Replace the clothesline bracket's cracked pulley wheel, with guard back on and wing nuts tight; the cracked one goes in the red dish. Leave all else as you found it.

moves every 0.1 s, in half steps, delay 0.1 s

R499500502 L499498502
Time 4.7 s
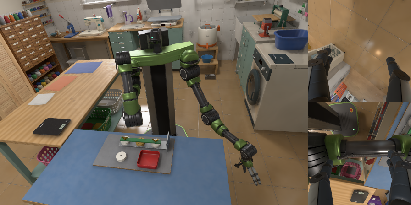C536 R445648510500600500518500402126t500425646i512574647m488574647e451670457 L632798431524588459488545589126t500575645i512426647m488426647e580732514

R499496502 L499496502
R499490502e500494500 L499488502e502488497
R498478503e500482500 L499476502e502476497
R498466503e500470500 L499464502e502462497
R498456503e500460500 L499454502e501452498
R499446502e500450500 L499444502e501448498
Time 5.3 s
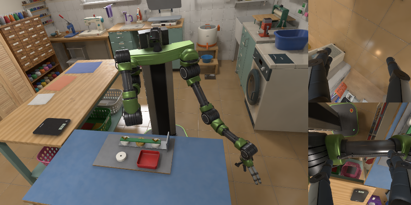C536 R445645510500600500518500402126t500425646i512574647m488574647e451667457 L632795431524588459488545589126t500575645i512426647m488426647e580729514

R499438502e500442500 L499436502e501446498
R499438502e500442500 L499436502e501446498
R498444503e500448500 L499442502e502446497
R499448502e500452500 L499446502e502446497
R499448502e500452500 L499448502e502446497
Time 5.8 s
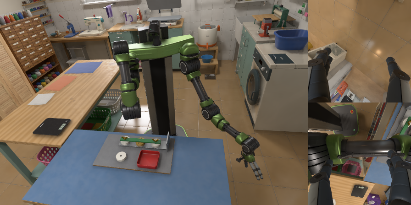C536 R445632510500600500518500402126t500425646i512574647m488574647e451654457 L632782431524588459488545589126t500575645i512426647m488426647e580718514

R499450502e502454501 L499448502e502446497
R498448503e500452500 L499448502e502446497
R498450503e500456500 L499448502e502446497
R499448502e500452500 L499446502e502446497
R499450502e500456500 L499448502e502446497
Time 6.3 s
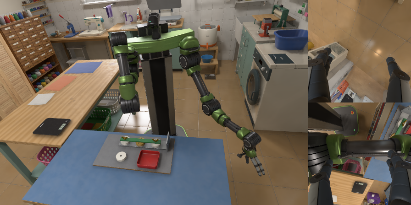C536 R445621510500600500518500402126t500425646i512574647m488574647e451643457 L632771431524588459488545589126t500575645i512426647m488426647e580707514

R499448502e500454500 L499448502e502446497
R498450503e500456500 L499450502e502446497
R498450503e500454500 L499448502e502446497
R498450503e500454500 L499448502e502446497
R499450502e502454501 L499448502e502446497
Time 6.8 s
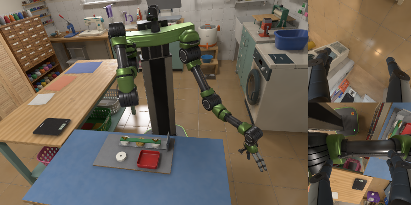C536 R445610510500600500518500402126t500425646i512574647m488574647e451632457 L632760431524588459488545589126t500575645i512426647m488426647e580696514

R499448502e502454501 L499446502e502446497
R499448502e502454501 L499446502e502446497
R499450502e500456500 L499448502e502446497
R498450503e500456500 L499450502e502446497
R498452503e500456500 L499450502e502446497
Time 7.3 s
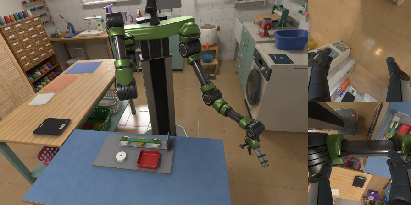C536 R445599510500600500518500402126t500425646i512574647m488574647e452621457 L632749431524588459488545589126t500575645i512426647m488426647e580685514

R498456503e500460500 L499454502e502446497
R499466502e501470503 L499462502e503448495
R499476502 L499474502e502462497
hold
hold
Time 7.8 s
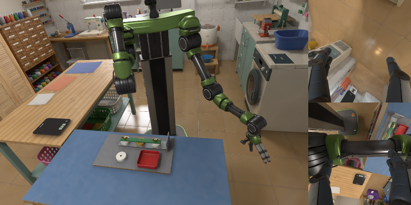C536 R445590510500600500518500402126t500425646i512574647m488574647e451612457 L632740431524588459488545589126t500575645i512426647m488426647e580674514

hold
hold
R498496503 L499494502
R498488503e500492500 L499486502e502484497
R498476503e500482500 L499474502e502472497
R498464503e500470500 L499462502e502458497
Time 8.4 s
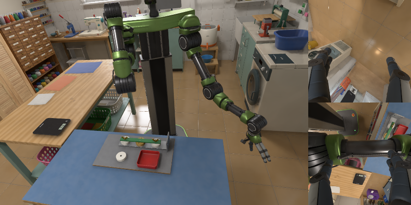C536 R445589510500600500518500402126t500425646i512574647m488574647e452611457 L632739431524588459488545589126t500575645i512426647m488426647e580673514

R498454503e500460500 L499452502e502452497
R498444503e500448500 L498442503e501450498
R498440503e500444500 L499438502e501448498
R499442502e500448500 L499442502e502448497
R499448502e500452500 L499446502e502448497
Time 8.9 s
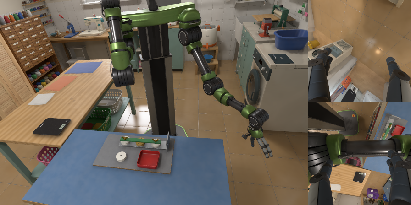C536 R445578510500600500518500402126t500425646i512574647m488574647e451601457 L632728431524588459488545588126t500575645i512426647m488426647e580664515

R499450502e500454500 L499448502e502448497
R498452503e500456500 L499450502e502448497
R498452503e500458500 L498452503e502448497
R498450503e500456500 L498450503e502446497
R498448503e500452500 L498446503e502444497
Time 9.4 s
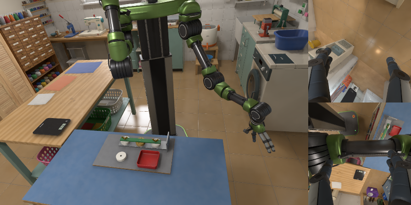C536 R445567510500600500518500402126t500425646i512574647m488574647e451590457 L632717431524588459488545589126t500575645i512426647m488426647e580654514

R498448503e500454500 L499446502e502442497
R499448502e500452500 L499446502e502444497
R499450502e502456501 L499448502e502446497
R499448502e502454501 L499446502e502446497
R498450503e500456500 L499448502e502446497
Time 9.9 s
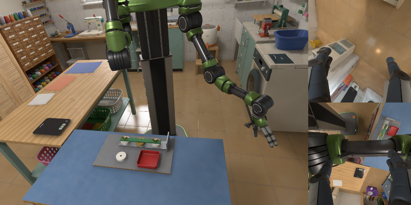C536 R445556510500600500518500402126t500425646i512574647m488574647e451578457 L632706431524588459488545589126t500575645i512426647m488426647e580642515

R498450503e500454500 L499448502e502446497
R498450503e500456500 L498450503e502446497
R498448503e500454500 L498446503e502444497
R498448503e500454500 L498446503e502442497
R498448503e500452500 L499444502e501442494
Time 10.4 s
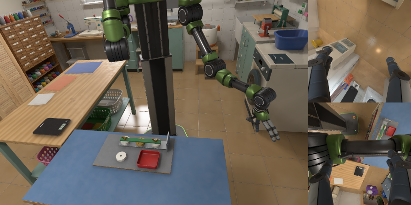C536 R445544510500600500518500402126t500425646i512574647m488574647e451567457 L632694431524588459488545589126t500575645i512426647m488426647e580631515

R498450503e500454500 L499448502e501444494
R499450502e500456500 L499448502e501446494
R499454502e502460501 L499454502e500446496
R499462502e502468501 L499460502e501444494
R498474503 L499472502e501458494
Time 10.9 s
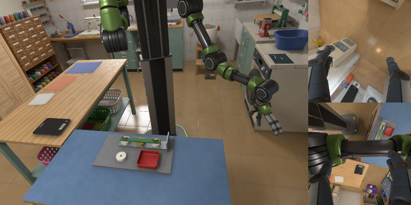C536 R445534510500600500518500402126t500425646i512574647m488574647e451556457 L632684430524588459488545589126t500575645i512426647m488426647e580620515

R498486503 Le501474494
hold
hold
hold
R501500503504500497500t500508500i500492500m500492500 L494496503500502500500t500491500i500509500m500509500
R503502502509502496500t500512500i500488500m500488500 L491498504500506500500t500488500i500512500m500512500
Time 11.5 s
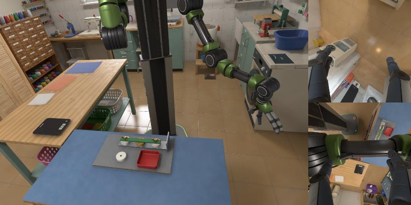C536 R445532510500600500518500402126t500425646i512574647m488574647e452553457 L632682430524588459488545589126t500575645i512426647m488426647e580615514

R510506499517504494500t500511500i500489500m500489500 L484500505500512500500t500489500i500511500m500511500
R517512494528504490500t500510499i500490499m500490499 L477502504499518497500t500489499i500511499m500511499
R526518487541506484500t500511500i500489500m500489500 L469506503499526497500t500489500i500511500m500511500
R533522482550510480500t500511500i500489500m500489500 L461506504500534496500t500489500i500511500m500511500
R541530475560516474500t500512500i500488500m500488500 L450508507502542497500t500488500i500512500m500512500
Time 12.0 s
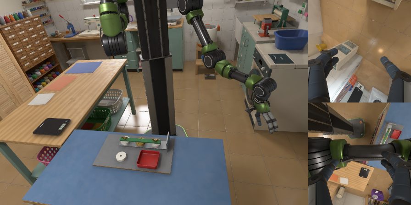C536 R448533509506599516516515402099t500441646i512557647m488557647e450563458 L629682431520588456498545589098t500558646i512443647m488443647e578618516

R550536468570520468500t500511500i500489500m500489500 L442508509502548497500t500488500i500512500m500512500
R556544460582526463500t500511500i500489500m500489500 L434510516501556494500t500489500i500512500m500512500
R565552453590532458500t500511500i500488500m500488500 L429508518502562492500t500488500i500512500m500512500
R570560447593538456500t500512500i500488500m500488500 L422506521503566490500t500488500i500512500m500512500
R573566442593544456500t500512500i500488500m500488500 L421504523503566490500t500488500i500512500m500512500
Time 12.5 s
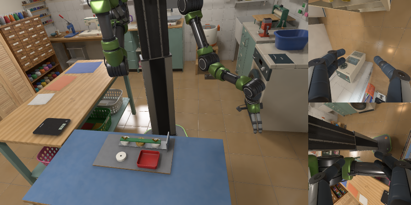C536 R461541502533571562511562423066t500458646i512541647m488541647e443597471 L616685432506588453533543584065t500542646i512460647m488460647e571625524

R575570439592550457500t500512500i500489500m500489500 L420504524501568489500t500495500i500503500m500503500
R576576437591554459500t500508498i500494499m500494499 L422502525502568488500t500491498i500507499m500507499
R576582437590558461500t500503500i500497500m500497500 L421500527503568486500t500496500i500503500m500503500
R575590434590560465500t500508498i500494499m500494499 L420498529503568486500t500492498i500507499m500507499
R575598432589564472500t500516495i500487497m500487497 L422496530503568486500t500482494i500515496m500515496
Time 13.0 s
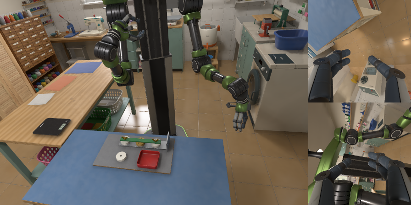C536 R478555488572503570519595476039t500472645i512528646m488528646e442630508 L598686437490589456573536557040t500528645i512471646m488471646e563632534

R571608430589568480500t500503499i500497499m500497499 L421496532503568486500t500497500i500503500m500503500
R567622429585572490500t500495502i500502501m500502501 L423494533504566484500t500504502i500498501m500498501
R559634430585574499500 L423494535505566482500i500494502m500494502
R552644435581574511500 L422492537503566481500
R546652438579572523500 L424492538504566480500
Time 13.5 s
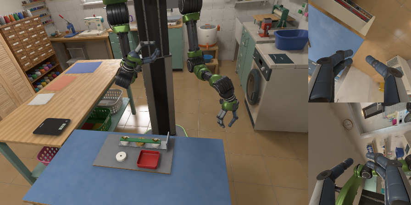C536 R494578471591461512534590527032t500475645i512524646m488524646e442640552 L581685444481592467596525514032t500525645i512475646m488475646e556636544

R535658444574570536500i500501500m500501500 L426490539504566480500
R528662449572566547500 L427488537503566479500
R519662458568558558500 L429488538503566479500
R509656466563552564500 L430488539503564479500
R501632478553540561500 L439488535502556480500
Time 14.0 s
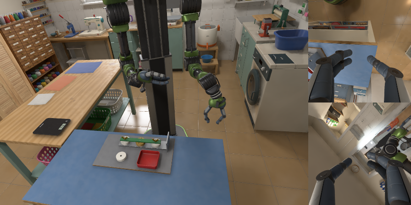C536 R502614457587498451533576556036t500473646i512526647m488526647e434636577 L564683452483596479593509466035t500527646i512474646m488474646e551639555

R499610490545528555500 L451490530502546485500
R497596496539520549500 L459492525501540487500
R493600501540516552500 L457492529501542487500
R485620506547516563500 L448488533500550484500
R478632511554514571500 L442488539500554479500
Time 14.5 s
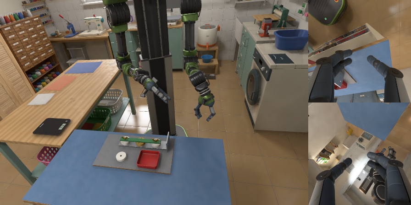C536 R501642453564550441518564574036t500473646i512526647m488526647e429636575 L553681459489598486575499434035t500527646i512474646m488474646e550640564

R474628518556510572500 L442488539498554478500
R473612524553504569500 L447490537499550481500
R474592527549502559500 L455488532498544483500
R477570526544500549500 L462490527498538487500
R480550523535498540500 L471492523499530490500
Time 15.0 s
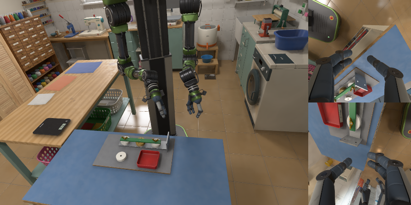C536 R495669457523591466498535594036t500473646i512526647m488526647e434639563 L541679466499599488543489410035t500527646i512474646m488474646e551640572

R487534520527498529500 L477494517498522492500
R491522516519498520500 L484496512498514495500
R494512510512498511500 L491496509500510496500
hold
R498500503501500503500 L498498503500502500500
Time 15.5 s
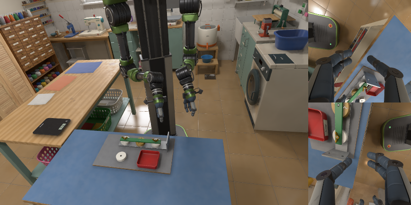C536 R491677461503599485491515598036t500473646i512526647m488526647e438640556 L537678469504599486527486405035t500527646i512474646m488474646e552640576

hold
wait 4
L499498502
hold
hold
L500498504 B501499497
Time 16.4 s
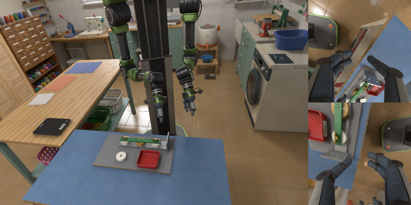C536 R491678461501599486491514599036t500473646i512526647m488526647e438640555 L536678470504599487526486404035t500527646i512474646m488474646e552640576

B505497485
L499498502 B511493469
R496500500 B517488453
B521485442
B523483435
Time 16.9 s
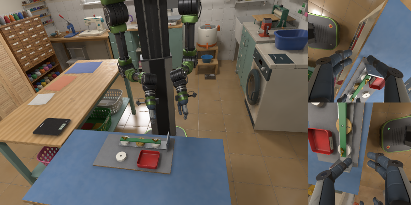C536 R476677457499599486501514599036t500473646i512526647m488526647e434640555 L522677460502599486516486402035t500527646i512474646m488474646e549640567

B523483434
B522484438
B518487447
B513490460
B508494476
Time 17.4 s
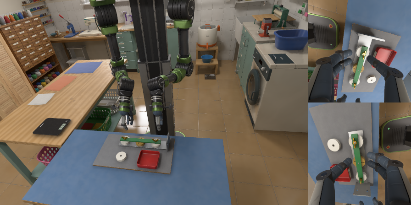C536 R443678451497599486522514597036t500473646i512526647m488526647e423640557 L488678444499599486495486401035t500527646i512474646m488474646e538640541

hold
R506498501
hold
hold
hold
